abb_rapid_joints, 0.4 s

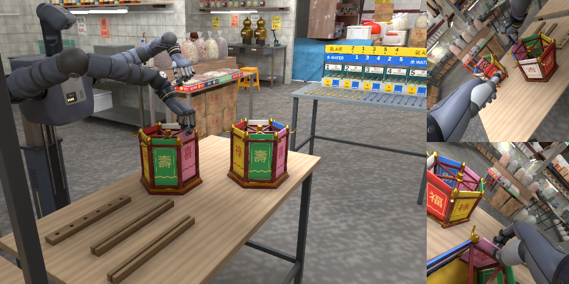R joints 110 9 -117 81 71 -67 92, 650 -13 238, 7 -1 -100, 97 -21 7, 0, tips 15 39 124, 24 53 125, 6 53 125, -10 42 56, -22 41 51. L joints 141 82 -119 116 103 -70 3, 455 333 351, 0 0 -100, -86 51 0, 0, tips 64 -96 80, 22 -63 93, 5 -64 98, -12 -60 93, -30 -54 80. Torso joints 728. Base. Camera 1205 -1152 652, -34 87 -34, 93 36 -1
T_ROB_R: MoveAbsJ [110.5,9.0,-116.9,80.8,71.4,-66.6,91.6], vmax, fine, tool0;
T_ROB_R: g_MoveTo 0.0;
T_ROB_R: Set_thumb [15.4,39.3,123.6];
T_ROB_R: Set_index [24.0,53.3,125.3];
T_ROB_R: Set_middle [5.6,53.3,125.1];
T_ROB_R: Set_ring [-10.3,41.9,56.0];
T_ROB_R: Set_little [-21.9,41.4,51.0];
T_ROB_L: MoveAbsJ [141.3,81.9,-119.1,115.5,103.4,-69.7,3.4], vmax, fine, tool0;
T_ROB_L: g_MoveTo 0.0;
T_ROB_L: Set_thumb [64.0,-96.1,79.9];
T_ROB_L: Set_index [22.4,-62.6,93.2];
T_ROB_L: Set_middle [5.0,-64.4,98.1];
T_ROB_L: Set_ring [-12.0,-59.6,93.2];
T_ROB_L: Set_little [-30.1,-54.3,80.2];
Set_torso [727.9];
Set_base [0.0,0.0,0.0];

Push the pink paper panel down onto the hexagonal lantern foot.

T_ROB_R: MoveAbsJ [108.9,8.8,-117.6,81.1,69.4,-66.0,93.3], vmax, fine, tool0;
T_ROB_R: Set_thumb [17.4,54.7,117.5];
T_ROB_R: Set_index [22.3,45.6,122.2];
T_ROB_R: Set_middle [5.3,45.3,121.2];
T_ROB_R: Set_ring [-10.7,42.3,55.7];
T_ROB_R: Set_little [-21.5,41.4,50.9];
T_ROB_L: Set_thumb [63.9,-96.1,80.0];
T_ROB_L: Set_index [22.3,-62.7,93.5];
T_ROB_L: Set_middle [5.0,-64.5,98.2];
T_ROB_L: Set_ring [-12.1,-59.0,92.5];
T_ROB_L: Set_little [-30.0,-53.5,80.1];
